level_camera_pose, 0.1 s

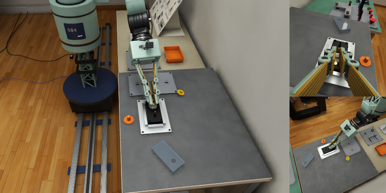R 43 617 596, 18 58 -80, -97 -1 -23, 9. Base. Camera 684, 1 71 70, 100 -2 0
R511654399518558420403499477009 B500500500

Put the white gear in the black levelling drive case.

R511654399518557420403500477000
